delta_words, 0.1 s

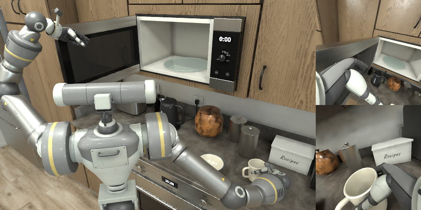R 494 844 911, -52 55 65, 78 0 63, 79, tips 10 -7 104, 18 86 105, 4 82 105, -11 80 102, -23 81 89. L -320 184 996, 77 63 10, 13 1 -99, 81, tips 13 10 103, 18 -89 104, 3 -89 105, -11 -90 102, -24 -88 86. Camera 930, -2 45 89, 100 4 0

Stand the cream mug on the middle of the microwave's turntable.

R up 25 tipaway 0 close 15t504540501i500480503m500488499r500496500l500501500 L left 1
